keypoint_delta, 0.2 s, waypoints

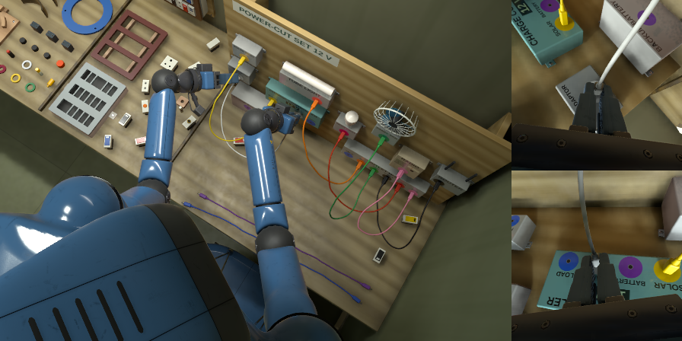R 99 1359 550, 50 78 37, -81 27 52, 10. L -82 1336 671, 80 51 31, -60 71 38, 10. Base. Camera 1530, -1 96 27, 100 1 0

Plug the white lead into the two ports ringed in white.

R501494503493501507508495498 L509501513505490501494504509 B500500500
